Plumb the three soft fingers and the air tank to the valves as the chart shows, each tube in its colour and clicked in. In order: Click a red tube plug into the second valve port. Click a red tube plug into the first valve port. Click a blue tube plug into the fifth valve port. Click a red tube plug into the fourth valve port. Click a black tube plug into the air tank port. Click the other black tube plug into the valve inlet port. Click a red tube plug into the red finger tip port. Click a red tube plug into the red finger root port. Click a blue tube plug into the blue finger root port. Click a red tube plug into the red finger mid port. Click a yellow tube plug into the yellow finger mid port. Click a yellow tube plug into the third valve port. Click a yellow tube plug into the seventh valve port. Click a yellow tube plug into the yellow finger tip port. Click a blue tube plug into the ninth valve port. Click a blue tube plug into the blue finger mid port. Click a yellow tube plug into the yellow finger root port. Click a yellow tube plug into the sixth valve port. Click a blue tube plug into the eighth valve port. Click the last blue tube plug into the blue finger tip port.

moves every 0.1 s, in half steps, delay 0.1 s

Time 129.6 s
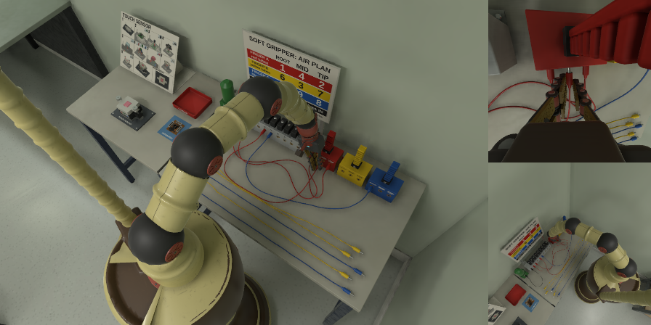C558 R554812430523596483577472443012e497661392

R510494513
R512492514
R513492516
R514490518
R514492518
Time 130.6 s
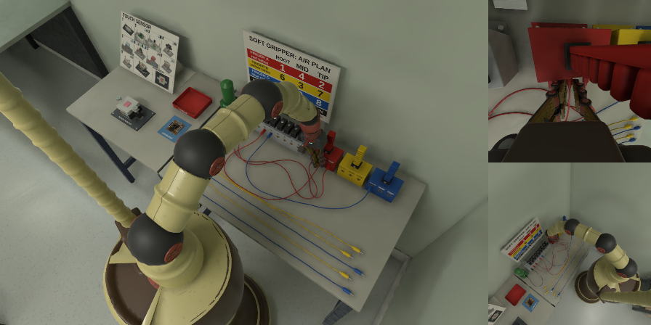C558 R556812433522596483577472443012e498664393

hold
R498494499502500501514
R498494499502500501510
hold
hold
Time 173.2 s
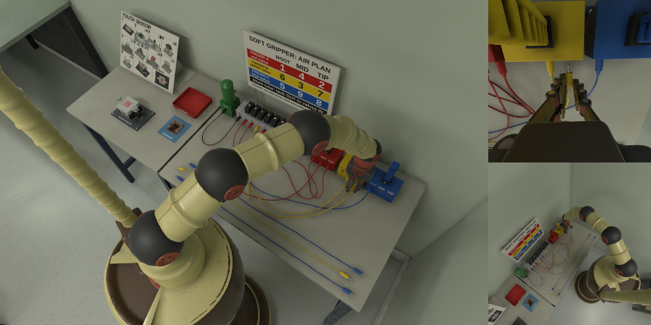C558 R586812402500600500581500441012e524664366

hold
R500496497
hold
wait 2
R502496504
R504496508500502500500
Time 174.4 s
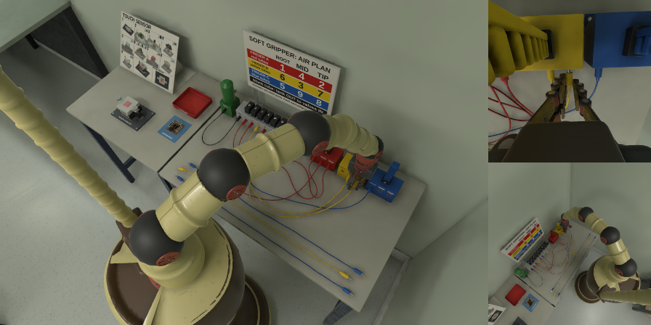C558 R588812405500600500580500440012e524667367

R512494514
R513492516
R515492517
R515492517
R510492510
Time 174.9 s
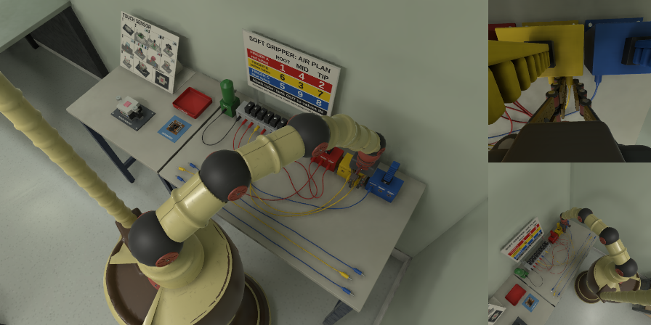C558 R590812407499600499580500440012e525670369

R505494504
R501494498
R500494497
hold
hold
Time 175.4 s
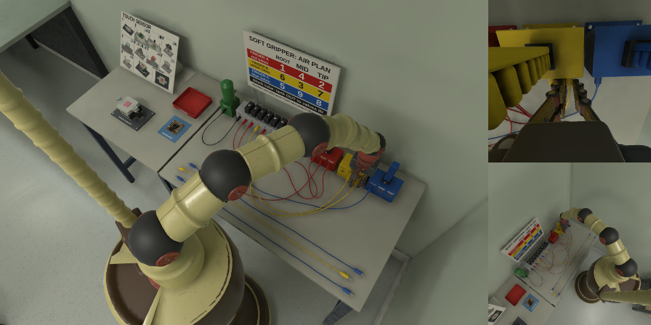C558 R590812407500600500580500441012e525669368

R498494499501500498515
hold
hold
hold
hold
hold
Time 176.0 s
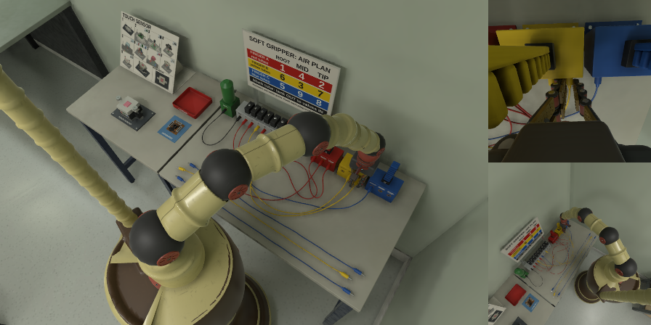C558 R590812407500600500580500441013e524669368

R498498496
hold
R498490496
R497474495
R481458492500496500500
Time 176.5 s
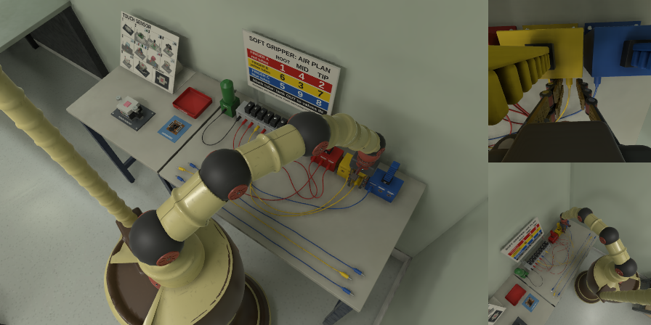C558 R590812407500600500580500440027e524668368

R454450487500492500500
R417458488500482500500
R386474496500474500500
R366490509499468502500
R361498521499466502500
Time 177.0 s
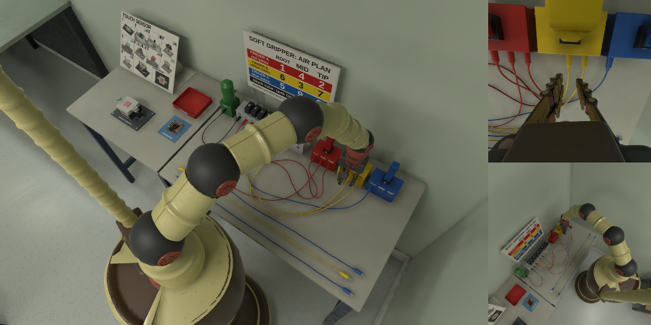C558 R575803406501600501587499450027e517652368

R364500527499464502500
R362502529499464502500
R362502529500464503500
R362502529500464503500
R364500530500464503500
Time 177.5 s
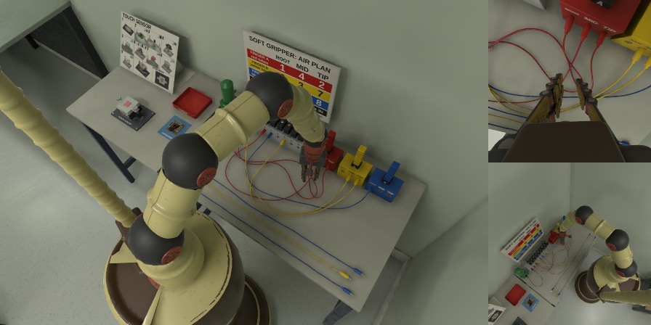C558 R540803413501600500598499479027e501642377

R361500531500464503500
R364500530500466503500
R367502530502466501500
R371502531502466501500
R374502528500466503500
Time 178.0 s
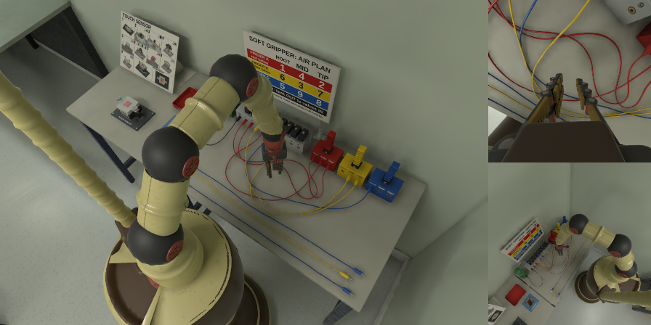C558 R505804422501600500599499511027e482638388

R376500527500468503500
R379500527500470503500
R379500527502470501500
R382500527502468501500
R381500525500468503500
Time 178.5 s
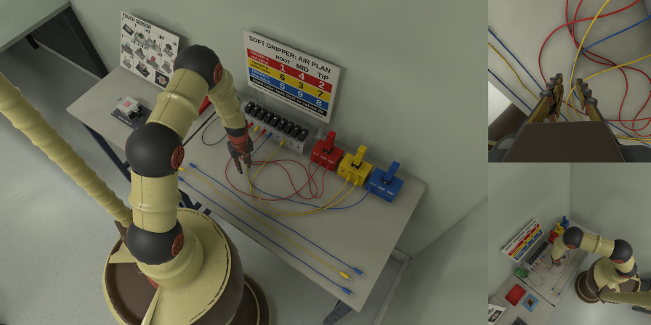C558 R471805431501600500591499541027e457637397

R382500527500470503500
R381500528500470503500
R381502528502470501500
R382504527502470501500
R389508524500472503500
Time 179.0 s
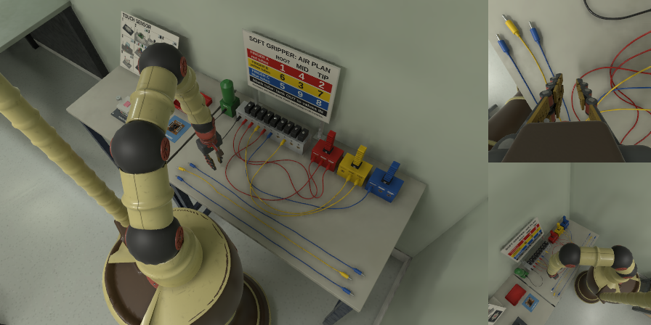C558 R443806438501600500578499562027e440638401

R404512521500476503500
R424516516500480503500
R444514512500486503500
R464510507502490501500
R480502502
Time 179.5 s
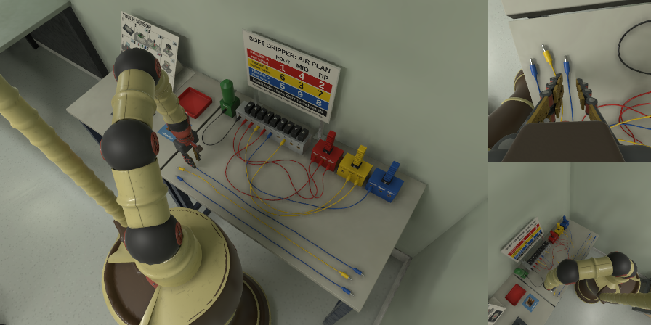C558 R421810443500600500564500577027e424643404

hold
hold
hold
hold
R498498499
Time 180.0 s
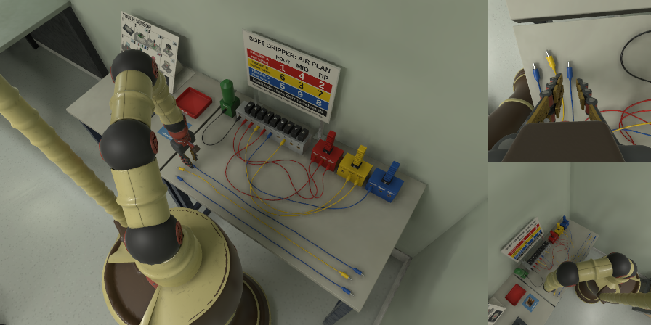C558 R419811444500600501563499578027e422644404

hold
R500498497
hold
hold
R500512497500498500500
R500528497499496502500
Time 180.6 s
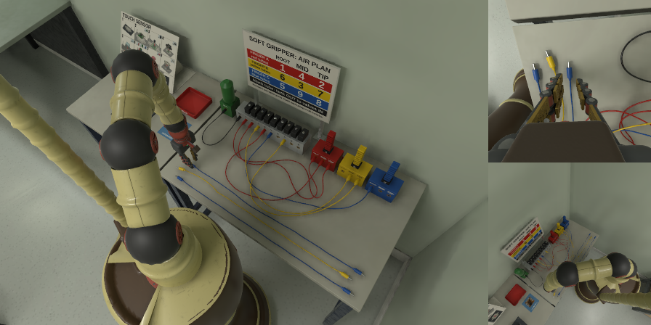C558 R419811444500600501563499578027e422644404

R499542494497496500500
R500542497500496500500
R500536497
R500522497
R500508497
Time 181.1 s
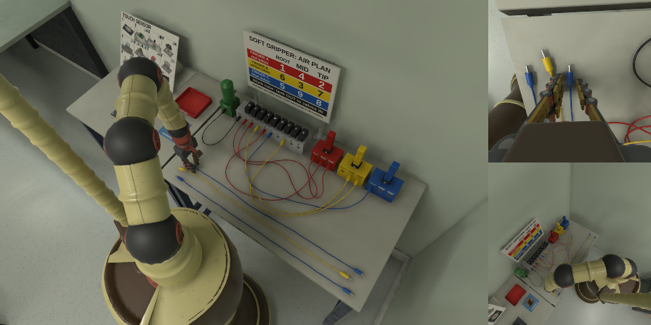C558 R419822444500600500560501580027e422653408

hold
R499500494500500500490
R499500494500500500490
R499500494500500500490
hold
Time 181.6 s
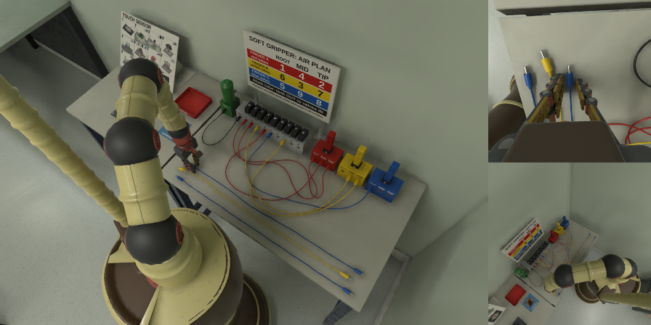C558 R418822444500600500560500580026e422654408

R501500496500500500476
hold
hold
hold
hold
hold
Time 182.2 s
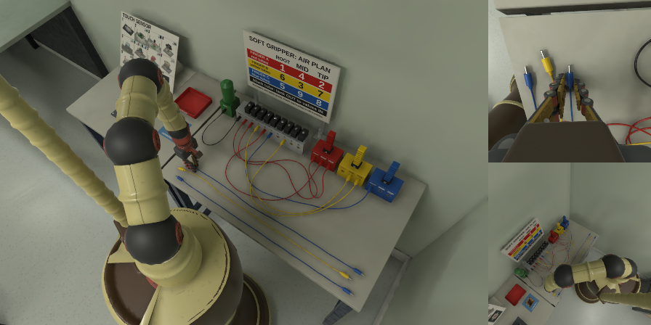C558 R419822444500600500560500580014e422654408

hold
hold
hold
hold
hold
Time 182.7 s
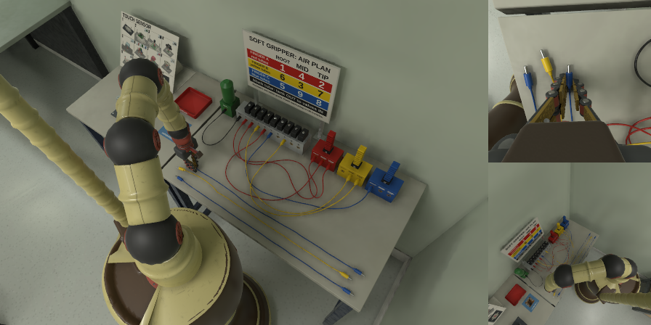C558 R419822444500600500560500580012e422654408

hold
R500484497
R501468498
R508446506500508500500
R520436510500520500500
R541444525500538500500
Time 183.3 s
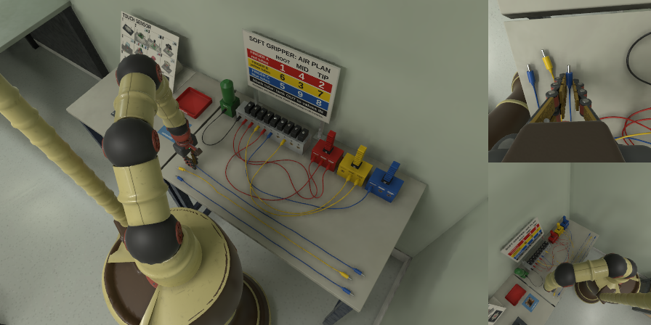C558 R420815445500600500563500577012e423649406

R559460539500554500500
R570470547498566499500
R573470550498570499500
R573468550501570498500
R575470547501570498500
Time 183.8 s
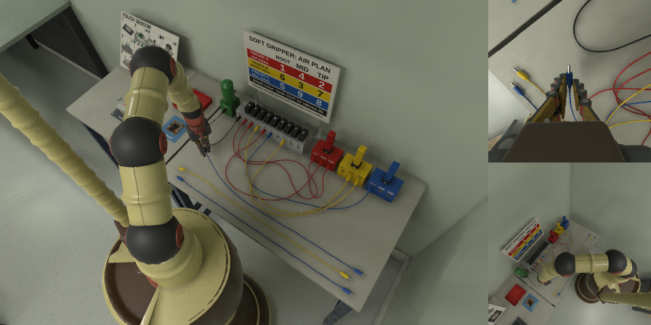C558 R436806456499600499594501535012e433644406

R586472537501566498500
R598476521500562500500
R612484500501554498500
R620490483501546498500
R623498464501536498500
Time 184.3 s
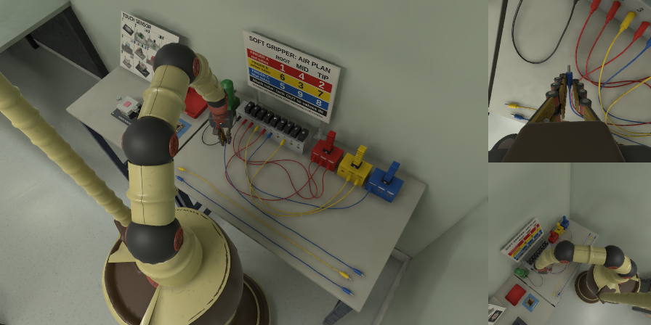C558 R461801461500600500598500481012e448643406

R622500456500528497500
R620504452500524497500
R618502451498522499500
R618504451498522499500
R620504452500522497500
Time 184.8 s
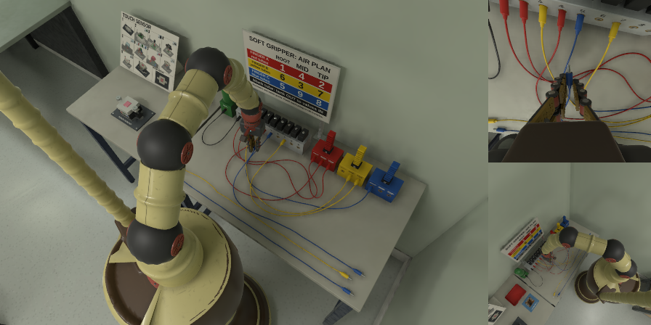C558 R492803450499600500591501458012e468643400

R617504452501522498500
R610504454501520498500
R598510470500516497500
R581520490500512497500
R560528514
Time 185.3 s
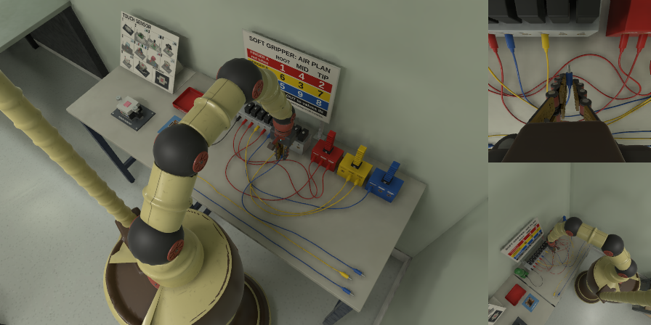C558 R520805440500600500582500442012e486646393

R540532527498502499500
R526522525
R513514516501500498500
hold
hold
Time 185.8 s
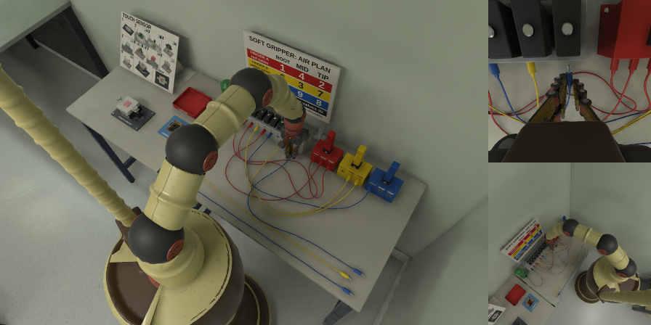C558 R529812446500600499581500441012e492657395

R500494497
hold
hold
hold
R502496504501502498500
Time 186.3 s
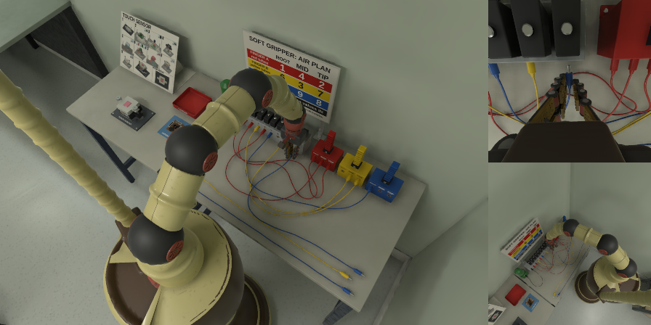C558 R529812445500600499581500441012e492657395

R507496511
R509496512
R508496509502500501500
R508496509
R510494510
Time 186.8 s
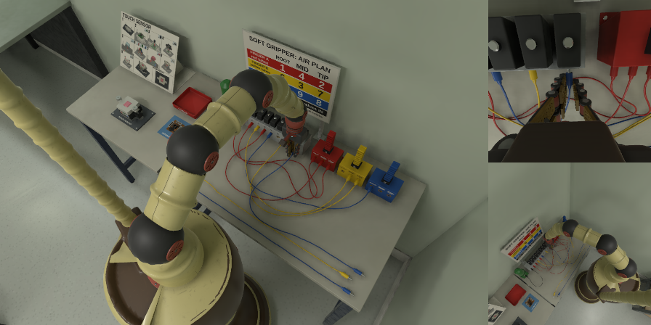C558 R531812448500600500580500440012e492659396

R512494514
R514494518
R514494518
R515492520
hold
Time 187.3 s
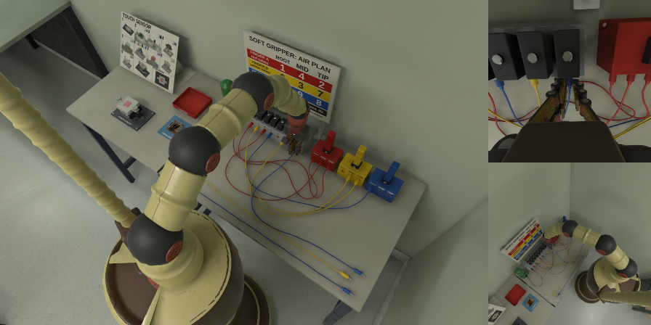C558 R533812451499600499580500440012e493661397

hold
R505494507
R502496501
R500496500
hold
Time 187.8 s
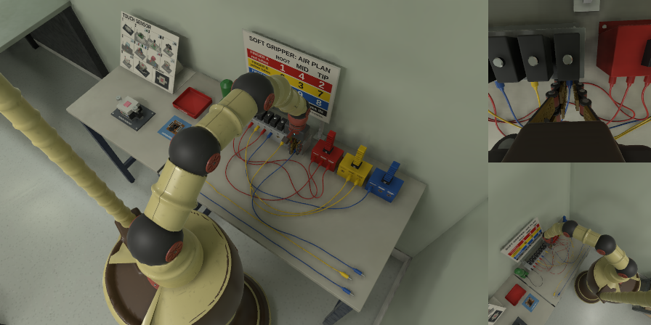C558 R533812451500600500580500440012e493662397

hold
R500496497500500500500
hold
hold
hold
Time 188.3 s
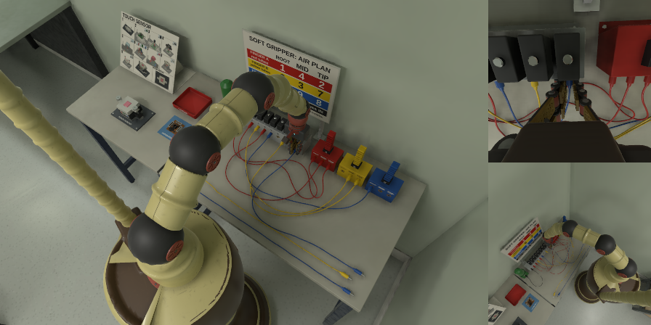C558 R533812451500600500580500440012e493661397

hold
hold
hold
hold
R498496496500500500515
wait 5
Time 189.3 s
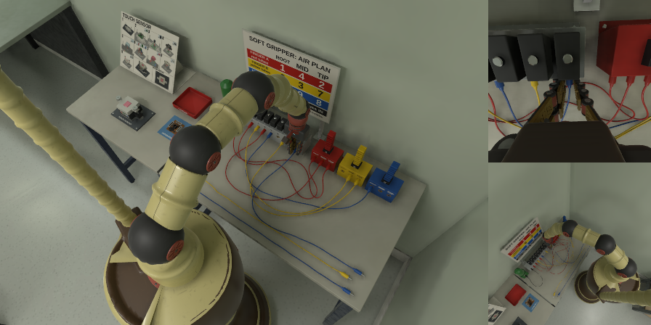C558 R533812451500600500580500440025e493661397

hold
hold
R500492497
R500480497501500498500
R499464492501502498500
R499454469501508498500
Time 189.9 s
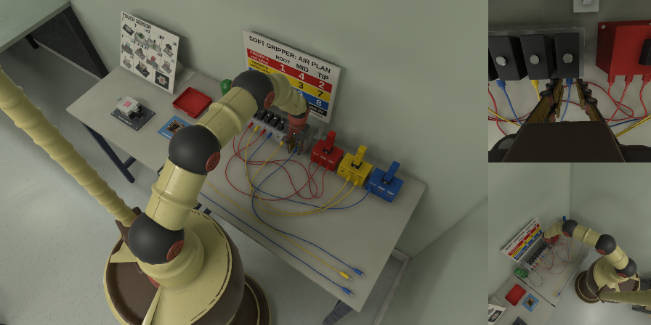C558 R533810451500600500580500440027e493660396

R504452440500514500500
R516466406500524500500
R530482384500534500500
R539496370499542502500
R546500371499546502500
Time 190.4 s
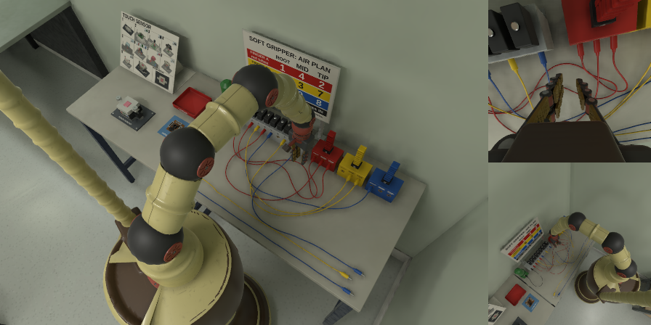C558 R536803430501600501566500425027e495647387

R549502370499548502500
R550502372500550500500
R550500372498550499500
R550502372498548499500
R552502373498548499500
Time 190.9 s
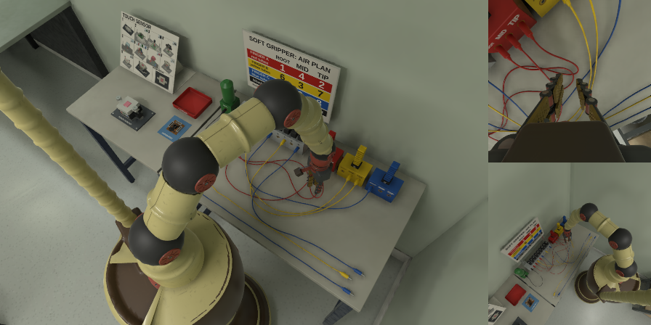C558 R549804398500600501529501404027e506642369

R549502373497548500500
R549502373497548500500
R550502376498548499500
R551502377498546499500
R550502379498546499500
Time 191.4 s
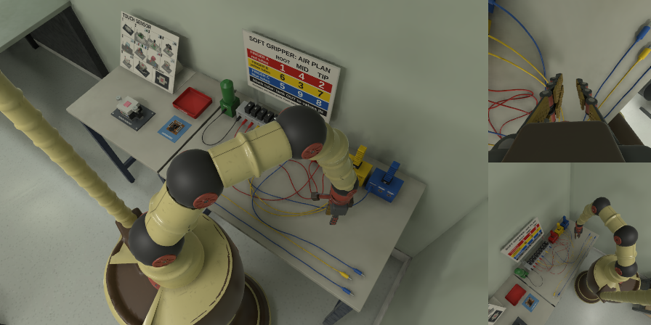C558 R561805366500600500486500401027e517641350

R549502380498546499500
R545504385498544499500
R540508394497538500500
R533514409497530500500
R527516427498522499500
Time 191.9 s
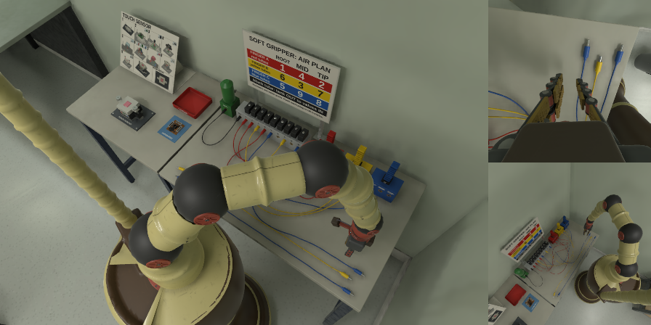C558 R572807336500600500450500413027e524643330

R519514444498516499500
R513508464497510498500
R507504478497506498500
hold
hold
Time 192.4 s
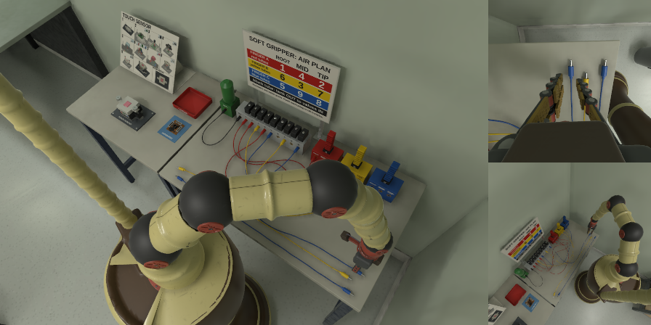C558 R576811325500600499441500419027e528648322

R499496502500500500500
hold
hold
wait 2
R496494502
hold
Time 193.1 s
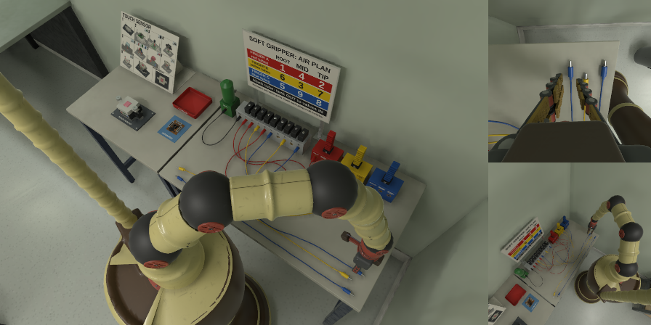C558 R577811325500600499441500419027e528648322

hold
hold
R498512499
R498528496500502500500
R498542496
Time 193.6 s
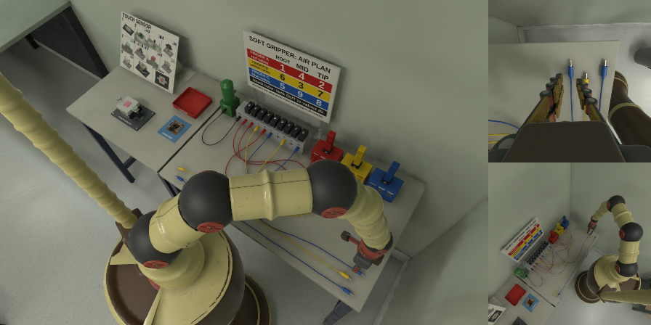C558 R577811325500600499441500419027e528648322

R500544497501502498500
R497536500
R496524499
R497508500
hold
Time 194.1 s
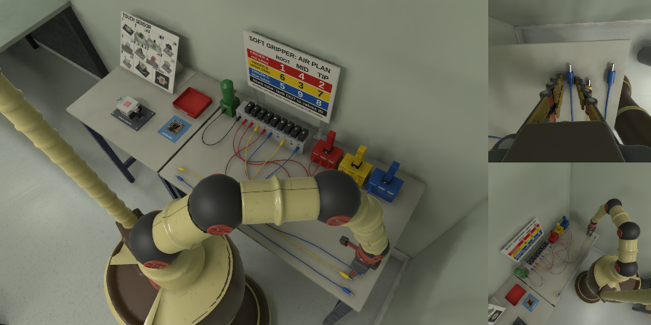C558 R577822325500600500440500420027e531657321

hold
R497498500500500500490
R497498500500500500490
R497498500500500500490
hold
hold
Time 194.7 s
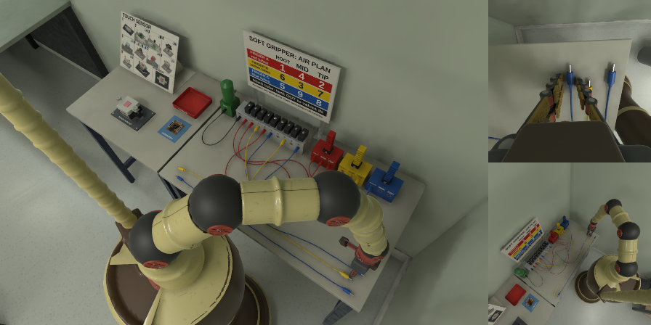C558 R577822325500600500440500420024e531658321

R497498500500500500476
hold
hold
hold
hold
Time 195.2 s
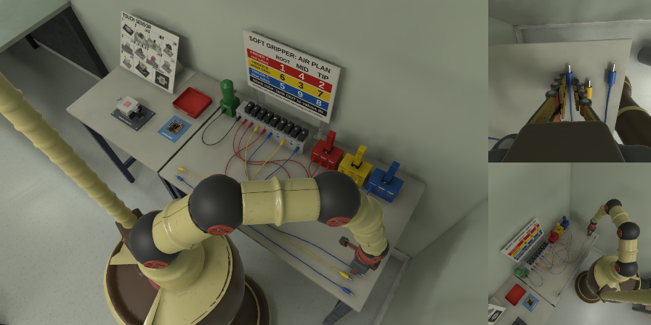C558 R577822325500600500440500420012e531658321

hold
hold
R497482500
R499468502
R503446510501494498500
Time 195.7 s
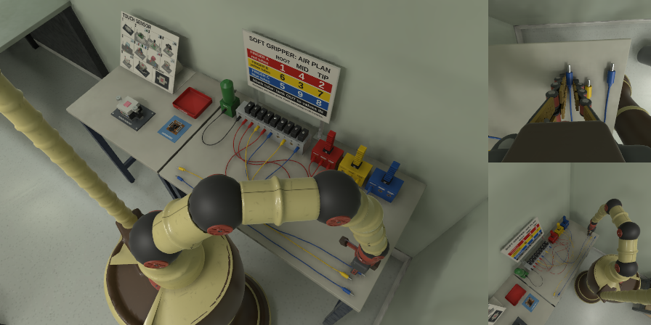C558 R577821325500600500440500420012e531657321

R504436524501486498500
R517438549504470498500
R525456571507454498500
R533472584510442497500
R533482584511436496500
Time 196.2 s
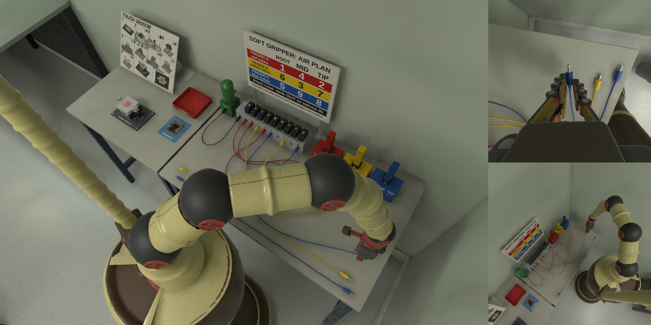C558 R581808335502600503461504408012e528648325

R532486582512432497500
R529490579514430498500
R528492578516430500500
R529492579516430502500
R529492579515430504500
